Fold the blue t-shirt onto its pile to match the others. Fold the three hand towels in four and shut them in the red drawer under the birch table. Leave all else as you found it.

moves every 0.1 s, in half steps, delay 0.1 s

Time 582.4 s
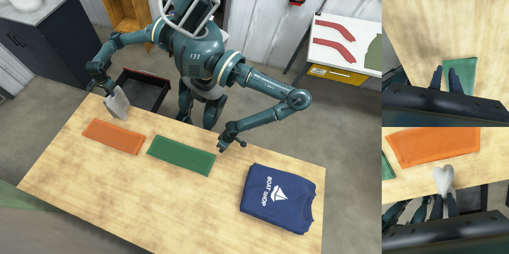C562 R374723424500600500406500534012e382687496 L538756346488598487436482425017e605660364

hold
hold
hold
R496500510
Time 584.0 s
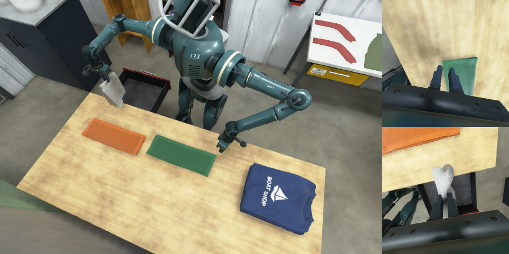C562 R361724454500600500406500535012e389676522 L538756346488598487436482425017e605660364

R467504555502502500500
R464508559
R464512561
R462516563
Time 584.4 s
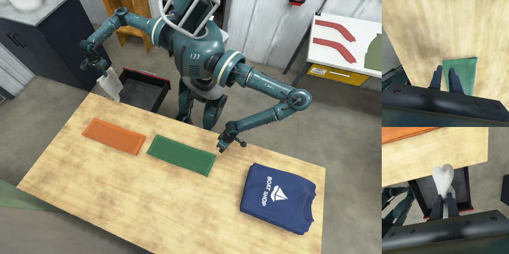C562 R354725466500600500407500536012e392670528 L538756346488598487436482425017e605660364

R460520560
R461524554
R464526547
R467528539
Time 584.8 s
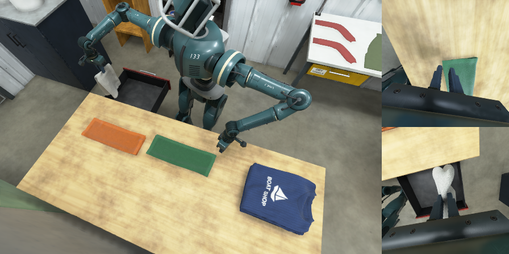C562 R345729478500600500407500536012e395666532 L538756346488598487436482425017e605660364

R471532530
R474540520
R475548514
R478556513
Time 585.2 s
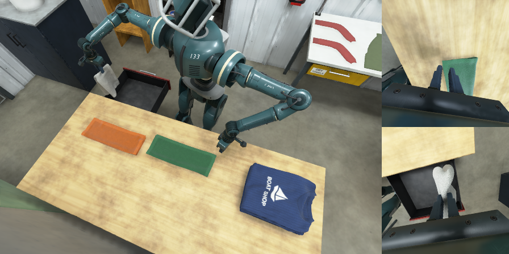C562 R339737483501600500407500536012e395667532 L538756346488598487436482425017e605660364

R480564511
R482566509
R487566508
R489566506
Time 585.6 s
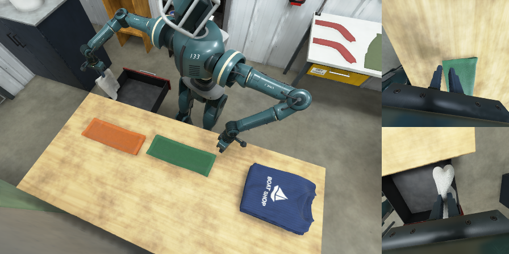C562 R335750485501600500407501536012e393673529 L537756346488598487436482425017e605660364

R491564505
R493556503
R494548501
R498538500
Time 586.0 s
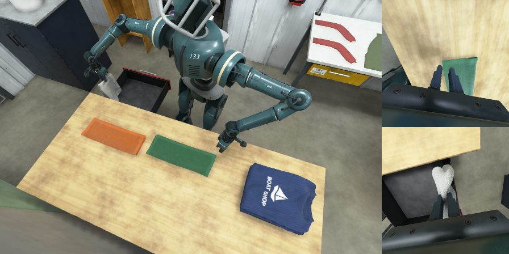C562 R333764486501600500407501536012e391679525 L537756346488598487436482425017e605660364

R498526500
R500512502
R500502500
hold
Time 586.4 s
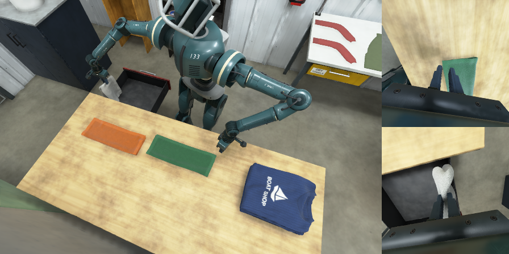C562 R333768486500600500407500536012e391683523 L537756346488598487436482425017e605660364

hold
hold
hold
hold
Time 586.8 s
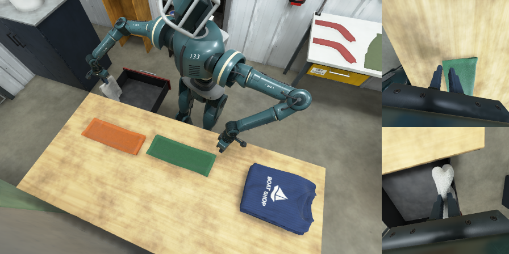C562 R333768486500600500407500536012e391683523 L538756346488598487436482425017e605660364

hold
hold
hold
hold
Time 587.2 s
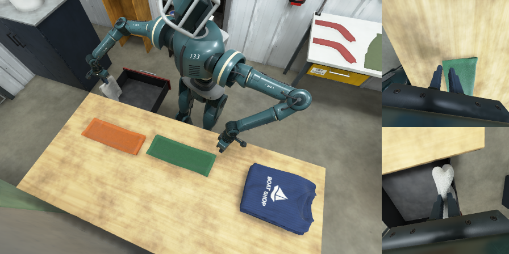C562 R333768486500600500407500536012e391683523 L537756346488598487436482425017e605660364

hold
hold
hold
hold
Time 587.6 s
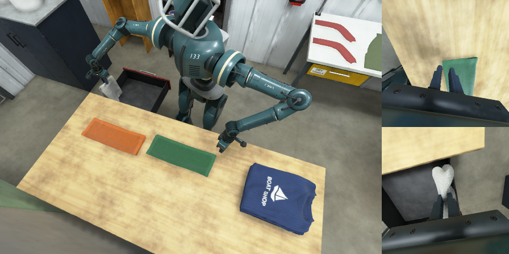C562 R333768486500600500407500536012e391683523 L538756346488598487436482425017e605660364

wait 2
R504504499500500502500
R509508497
R513514494502500502500
R517516493501500504500
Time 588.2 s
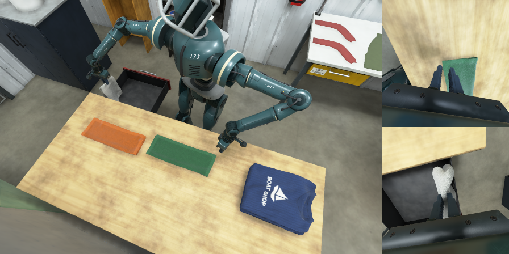C562 R334769486499600500407500536012e391682524 L538756346488598487436482425017e605660364

R524518490501498504500
R528518490501500506500
R532518489503500509500
R532514487504500511500
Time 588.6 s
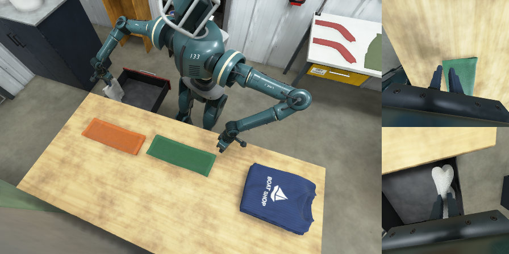C562 R338773484496600501407496536012e392682525 L538756346488598487436482425017e605660364

R532512487504500511500
R532512487502500511500
R531514487502500511500
R531516487504500511500
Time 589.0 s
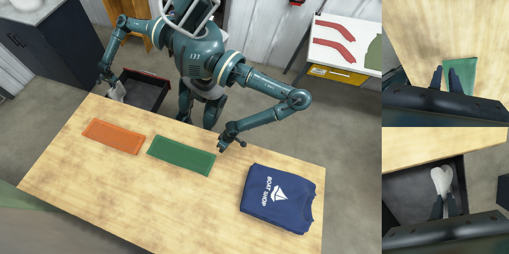C562 R345776482488599504407487536012e393680527 L538756346488598487436482425017e605660364

R530518489504500511500
R528518488505498509500
R526522488505498509500
R526524490504500511500
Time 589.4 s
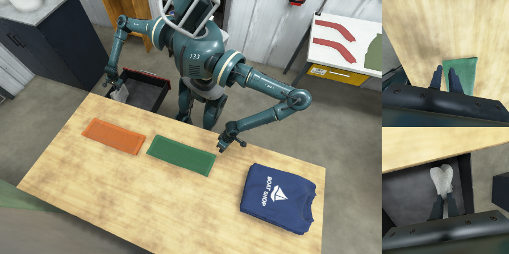C562 R351779479480598507409479535011e393681527 L538756346488598487436482425017e605660364

R526526492502500511500
R524526492502500511500
R520524491503500509500
R517522493503500509500e498516488
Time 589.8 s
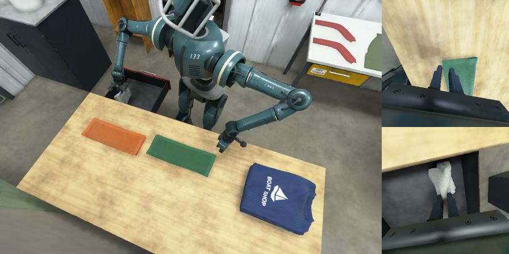C562 R356785477473596510411471534011e393685526 L538756346488598487436482425017e605660364

R513518494503500507500
R507512495
R504508499502500502500
hold
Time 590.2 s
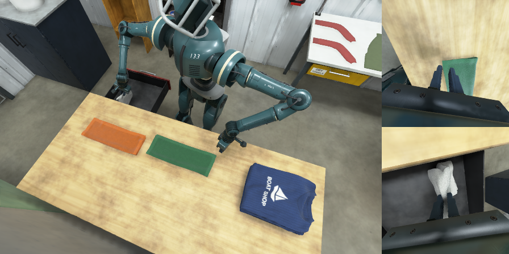C562 R359789476468594512412466534011e393688524 L538756346488598487436482425017e605660364

hold
hold
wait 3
R498492502500500498500
R495484503499500496500
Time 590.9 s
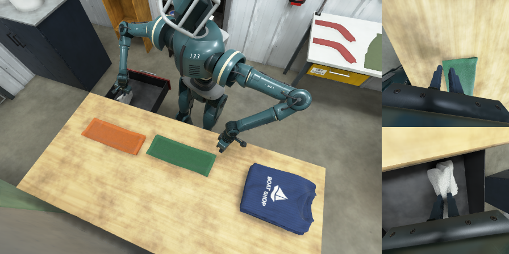C562 R359789476468594512412466533011e393689524 L538756346488598487436482425017e605660364

R491474505497500493500
R489468506495500491500
R483460507496500489500
R479458507496500487500
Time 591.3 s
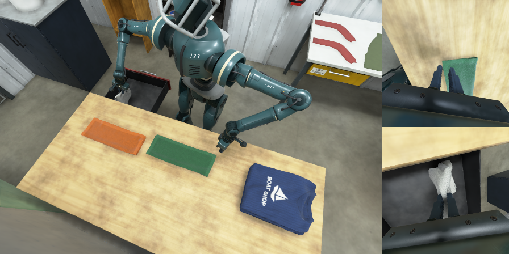C562 R357783477473596510410471534011e393684526 L538756346488598487436482425017e605660364

R474462510496500485500
R472464512494500487500
R470466511494500489500
R467470515498500489500
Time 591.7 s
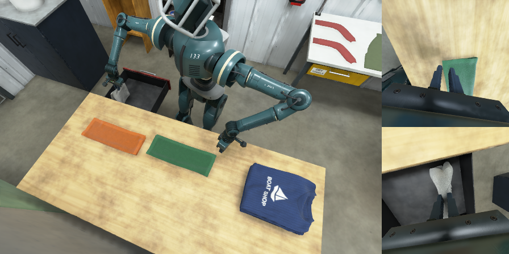C562 R352775479483598506408482535011e393678528 L537756346488598487436482425017e605660364

R465472515498500489500
R461474516497502491500
R459480518497502491500
R457486517497500491500
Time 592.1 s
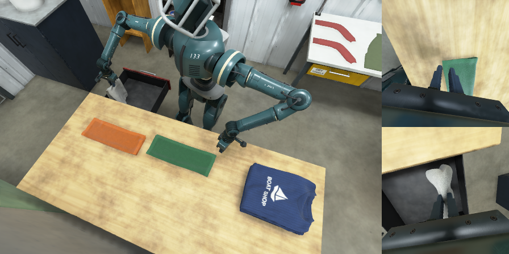C562 R344769482490599504407490536011e393676528 L538756346488598487436482425017e605660364

R457494517497500491500
R457500517497500493500
R459502516499500494500
R466504513499500494500
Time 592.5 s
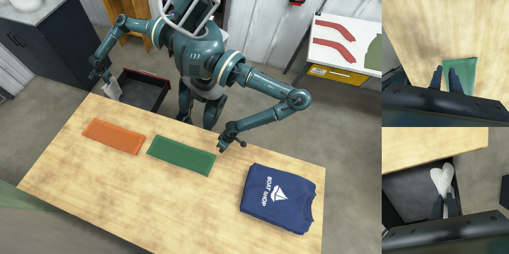C562 R335768486497600501407497536011e392679526 L537756346488598487436482425017e605660364

R472504510499500496500
R478504509
hold
R498500502500500500500
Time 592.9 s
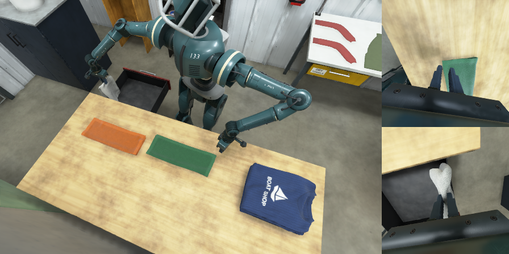C562 R330769488500600500407500536011e390684522 L538756346488598487436482425017e605660364

hold
hold
hold
hold
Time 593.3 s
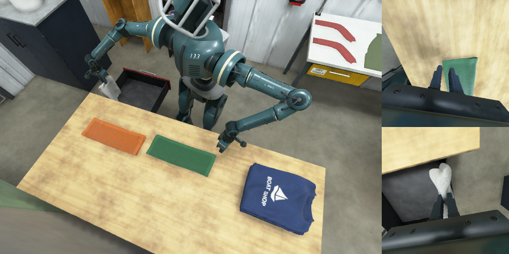C562 R330769488500600500407500536011e390684521 L538756346488598487436482425017e605660364

hold
hold
R502504498
R505510497
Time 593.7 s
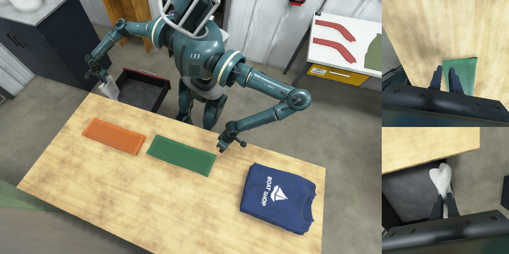C562 R330769488500600500407500536011e390684521 L538756346488598487436482425017e605660364

R511518496502500502500
R515522494
R522524491501500504500
R526524488503500509500
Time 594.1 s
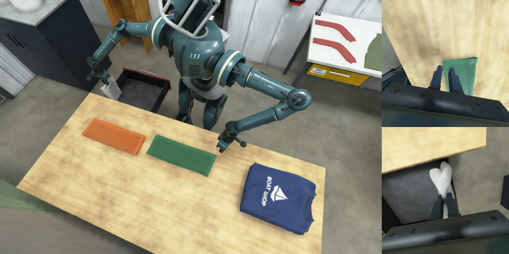C562 R333773487498600501407498536011e390684522 L538756346488598487436482425017e605660364

R530524489502500511500
R530522489502500511500
R528522488502500511500
R528524488504498511500
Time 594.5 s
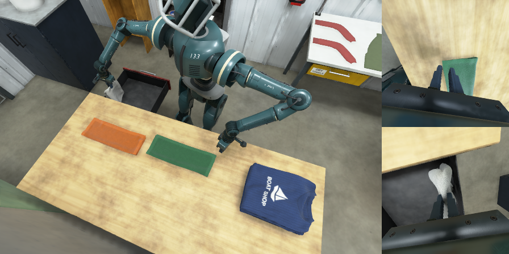C562 R339778484491600503407490536011e392684524 L538756346488598487436482425017e605660364

R528526490504498511500
R526526488504500511500
R526528490504500511500
R526528490504500513500
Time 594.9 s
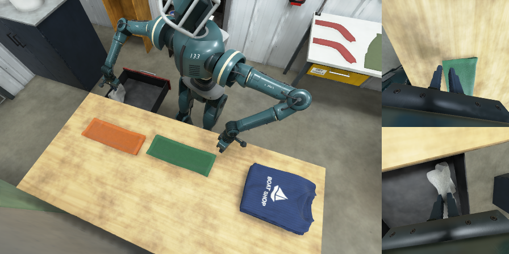C562 R344784482483598507408481535011e392684525 L538756346488598487436482425017e605660364

R526526490504500513500
R526526490504500511500
R526528490504500511500
R526526488504500511500
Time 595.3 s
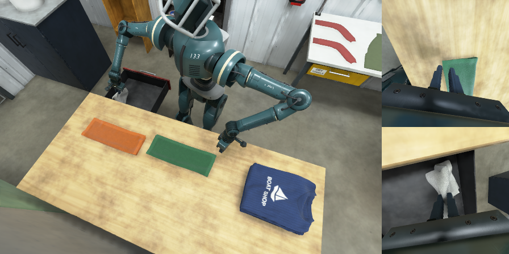C562 R349790480474596510410472534011e393688524 L538756346488598487436482425017e605660364

R526526488504500511500
R526526490504500511500
R524522492502500511500
R522520491503500509500
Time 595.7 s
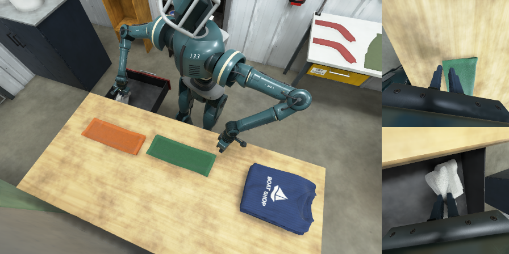C562 R355795478466593513413464533010e394693522 L538756346488598487436482425017e605660364

R515514494
R511510496501500504500
hold
hold
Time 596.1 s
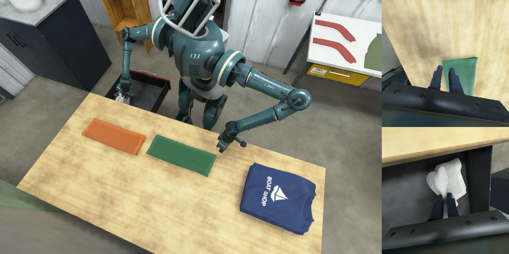C562 R358798477462592514415460533010e394696521 L538756346488598487436482425017e605660364

R500500500
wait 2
R504502499
R509504495502500502500
R515508492503500505500
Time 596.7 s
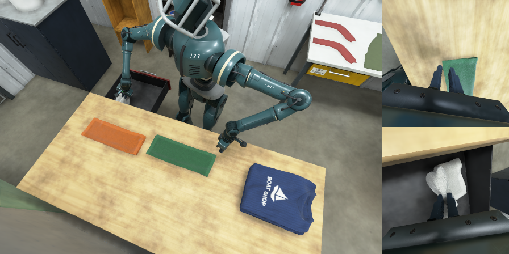C562 R358798477462591514415460533010e395696521 L538756346488598487436482425017e605660364

R520510491503500507500
R524512490503500507500e500514490
R526514490503500507500
R526516488501500506500
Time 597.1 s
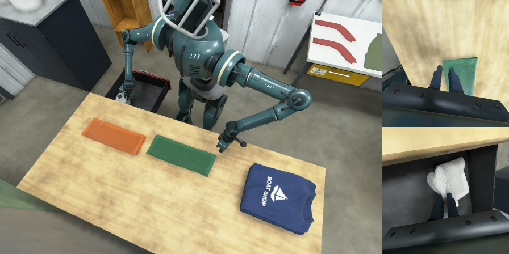C562 R362800475459590516416456532010e395699519 L538756346488598487436482425017e605660364

R526516490503500507500
R526518490503498509500
R526520490503500509500
R526522490503500509500e499518471
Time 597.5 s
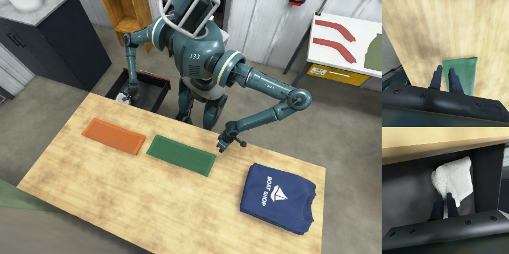C562 R367804473454587518419451531010e396704517 L538756346488598487436482425017e605660364

R524522492505500509500e480502450
R519520493504500511500e471496439
R519522493504500511500e478502438
R519522495505500509500e487510441
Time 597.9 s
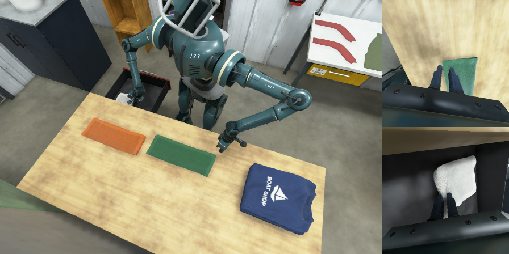C562 R372808471448583520423444529010e394706508 L538756346488598487436482425017e605660364

R519524495505500509500e494514446
R519526497509500508500e502522450
R520530499515496508500e508530451
R522532503e514536454
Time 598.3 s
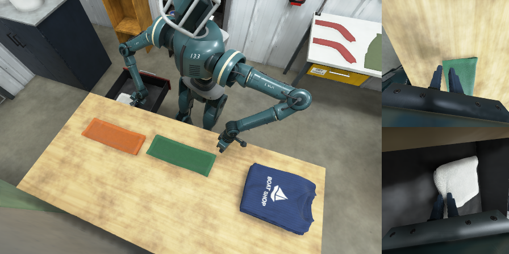C562 R374811469444581518427441535010e391706500 L538756346488598487436482425017e605660364

R523532506525490508500e517538454
hold
hold
R520528511
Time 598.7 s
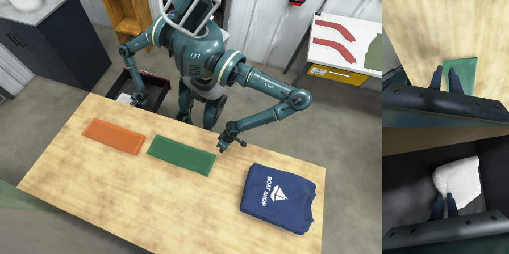C562 R375812467443581516429442540010e391706498 L538756346488598487436482425017e605660364

hold
R520526511
R520520511
R520510511
R521504509527486506500
R519498507519488505500e502510476
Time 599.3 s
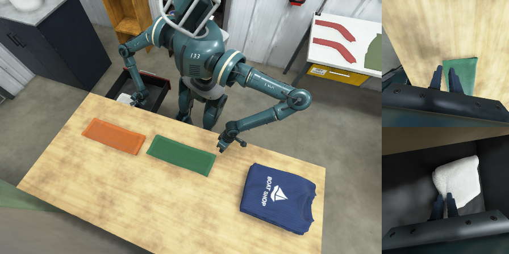C562 R375812468443580518428441538010e391706498 L538756346488598487436482425017e605660364

R515500506510490502500e492496474
R509500506500492500500e484482471
R505500505490496496500e479470464
R503500507485500492500e476460458
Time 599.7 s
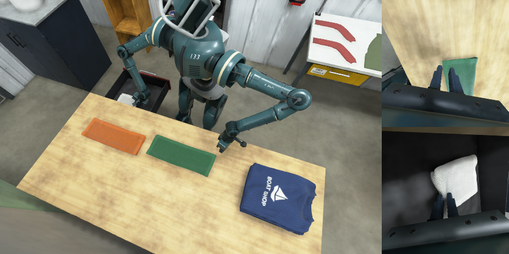C562 R378811469441579517427439531010e389704494 L538756346488598487436482425017e606661364

R505506507487500490500e482466448
R501510508489502492500e489476445
R499512506e496490459
R499514504e501504480
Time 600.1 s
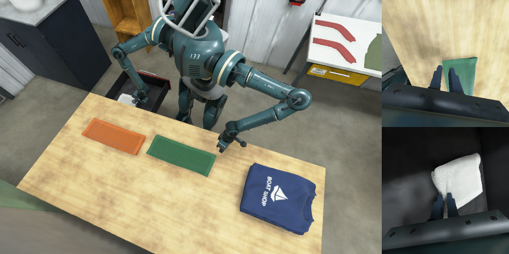C562 R378812469446583509424447537010e385697484 L538756346488598487436482425017e605660364

R502516502e506510491
R502514502e505510495
R500508500
hold
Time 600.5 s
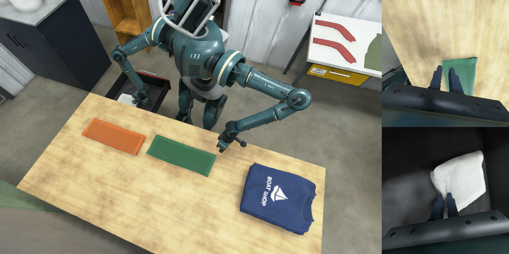C562 R378815470446584508424447538010e386699481 L537756346488598487436482425017e605660364

hold
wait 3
R502500500500500500512
R506498499
R508496499
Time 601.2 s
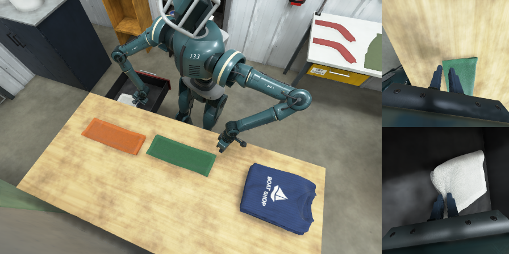C562 R378815470446584508424447538013e386699481 L538756346488598487436482425017e605660364

R509494497
R515498494
R524500492498500500500
R528498492e502502488
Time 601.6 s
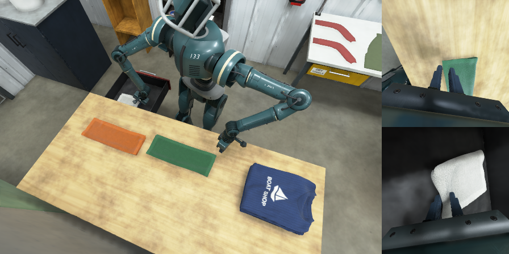C562 R380814469446584508424447538022e386699480 L538756346488598487436482425017e605660364

R521494493
R517490497501498496500
R514488498499498492500
R512482500498498489500
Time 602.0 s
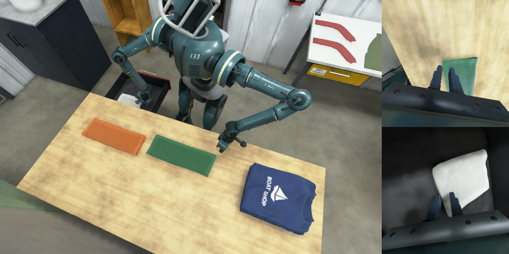C562 R385813468447584507423448538022e386699479 L538756346488598487436482425017e605660364

R510476502498498489500
R510472502500498490500
R508470501499500492500
R504480501499500494500
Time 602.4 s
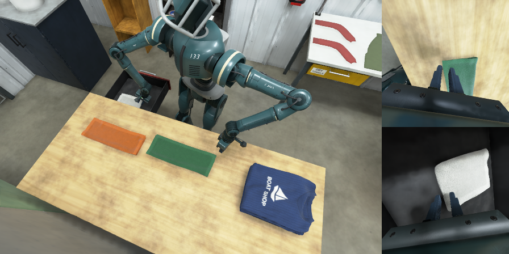C562 R387808468453588506419455537022e384694483 L538756346488598487436482425017e605660364

hold
hold
hold
hold
R497488504498500498503
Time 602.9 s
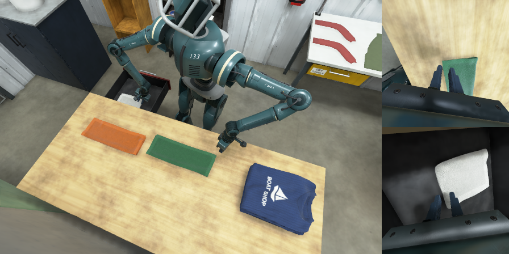C562 R388806468456590505418457537022e383691486 L538756346488598487436482425017e605660364

R497482504499498496500
R498486502
hold
hold
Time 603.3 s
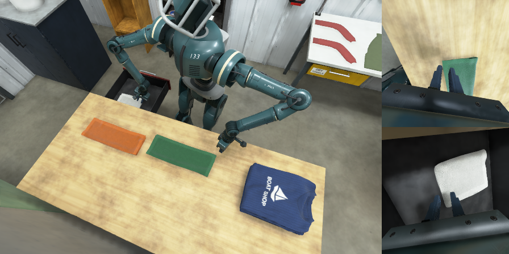C562 R388803468457590504417459537025e382688489 L538756346488598487436482425017e605660364

hold
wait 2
R498488502499500496523e500490528
R493472503497500491519e499474557
R489454502496500485500e501458579
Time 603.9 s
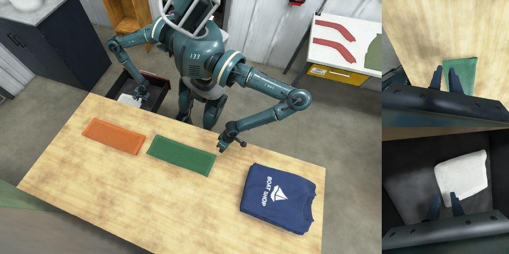C562 R387802469458591504416460537025e382688491 L538756346488598487436482425017e605660364

R488440502497500481504e509450595
R488428502496498477500e520446604
R488422500496498475500e530450604
R489424494496498477500e534464589
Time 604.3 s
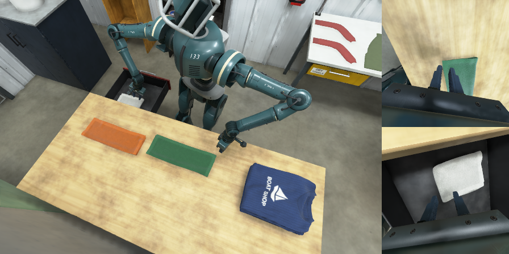C562 R385790470471596502411472537038e384678510 L537756346488598487436482425017e605660364

R490426488495498481505e537476575
R486424473497498483500e525484547
R481424456499498484508e510488516
R475430439498498486500
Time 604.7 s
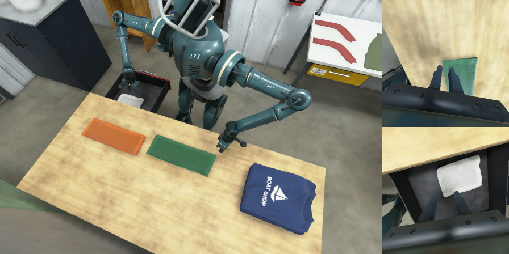C562 R383774467486599499408488537043e391672526 L538756346488598487436482425017e605660364

R472442433498500486503
R471458430498500488500
R475474431497500491500
R477486427
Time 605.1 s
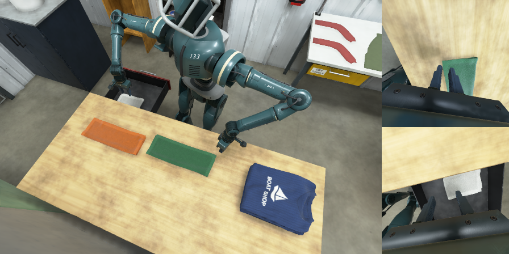C562 R378761453497600497407498536050e388670521 L538756346488598487436482425017e605660364

R478492424498500500500
R479494418498500502500
R481494414498500502500e478500424
R484496410498500502500e481500416
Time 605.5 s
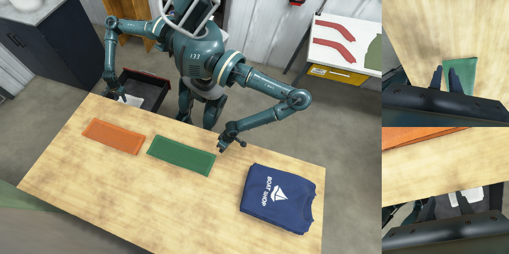C562 R373759437499600495407500536050e382671507 L538756346488598487436482425017e605660364

R482496408496500501500e487502419
R482498410
R482498410498500502500
R480500410497500504500
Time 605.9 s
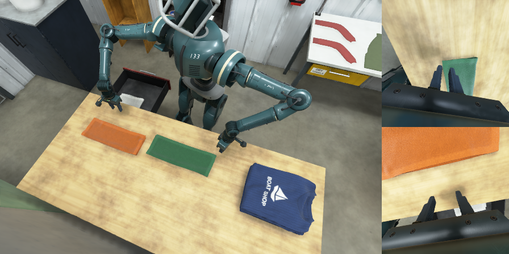C562 R370758418498600493407501536050e379672489 L538756346488598487436482425017e605660364

R478502411
R476512411
R476522411
R478532422
